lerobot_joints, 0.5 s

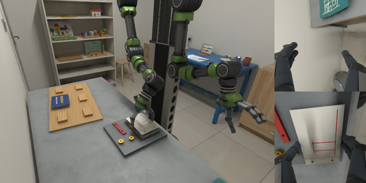R joints -61 26 62 -39 -78 -101, 406 236 53, -1 0 -100, -97 22 1, 106, tips 0 -62 146, 12 61 147, -12 61 147. L joints 67 -4 119 0 -101 -1, 269 664 198, 33 74 -58, -24 -53 -81, 120, tips 0 69 146, 12 -68 147, -12 -68 147. Torso joints 689. Base. Camera 957 701 611, -65 -60 -46, -69 73 2
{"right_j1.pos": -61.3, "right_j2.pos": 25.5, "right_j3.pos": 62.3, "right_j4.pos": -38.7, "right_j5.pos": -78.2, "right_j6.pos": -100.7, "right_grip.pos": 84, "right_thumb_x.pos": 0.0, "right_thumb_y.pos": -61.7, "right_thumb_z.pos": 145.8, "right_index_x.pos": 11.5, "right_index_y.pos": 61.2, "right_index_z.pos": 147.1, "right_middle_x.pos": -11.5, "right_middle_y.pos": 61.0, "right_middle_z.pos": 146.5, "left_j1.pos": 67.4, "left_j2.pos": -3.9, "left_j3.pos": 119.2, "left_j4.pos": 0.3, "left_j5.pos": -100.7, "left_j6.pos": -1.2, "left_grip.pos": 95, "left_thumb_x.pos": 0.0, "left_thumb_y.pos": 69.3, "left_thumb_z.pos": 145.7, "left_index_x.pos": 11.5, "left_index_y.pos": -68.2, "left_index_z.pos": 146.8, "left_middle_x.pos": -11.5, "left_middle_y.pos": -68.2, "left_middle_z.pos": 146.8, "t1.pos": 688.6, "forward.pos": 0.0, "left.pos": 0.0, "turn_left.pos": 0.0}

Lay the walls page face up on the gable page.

{"right_j1.pos": -61.3, "right_j2.pos": 25.7, "right_j3.pos": 60.5, "right_j4.pos": -38.9, "right_j5.pos": -77.0, "right_j6.pos": -99.7, "right_grip.pos": 72, "right_thumb_x.pos": 0.0, "right_thumb_y.pos": -53.8, "right_thumb_z.pos": 147.1, "right_index_x.pos": 11.5, "right_index_y.pos": 55.3, "right_index_z.pos": 148.0, "right_middle_x.pos": -11.5, "right_middle_y.pos": 54.0, "right_middle_z.pos": 147.6, "left_j1.pos": 67.4, "left_j2.pos": -3.9, "left_j3.pos": 119.2, "left_j4.pos": 0.3, "left_j5.pos": -100.7, "left_j6.pos": -1.2, "left_grip.pos": 95, "left_thumb_x.pos": 0.0, "left_thumb_y.pos": 69.4, "left_thumb_z.pos": 145.6, "left_index_x.pos": 11.5, "left_index_y.pos": -68.3, "left_index_z.pos": 146.8, "left_middle_x.pos": -11.5, "left_middle_y.pos": -68.3, "left_middle_z.pos": 146.8, "t1.pos": 688.6, "forward.pos": 0.0, "left.pos": -0.1, "turn_left.pos": 0.0}
